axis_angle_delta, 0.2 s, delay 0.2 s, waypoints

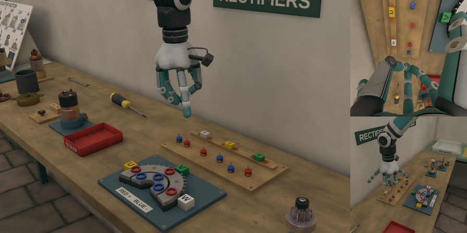R 634 112 948, 0 -1 -100, -71 71 -1, 0, tips 0 -7 139, 109 -35 132, 6 6 141, -6 6 141, -109 -35 132. Camera 98 -645 1309, 52 76 -40, 81 -59 -5

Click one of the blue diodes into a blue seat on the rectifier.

position: 0.1 0.2 -2.1; rotation: 0.79 -0.60 -0.10 0.5; gripper: 2.3; thumb: 0.0 -1.3 0.8; index: 0.3 -0.1 -0.3; middle: 0.6 1.0 0.6; ring: -0.6 1.0 0.6; little: -0.3 -0.1 -0.3
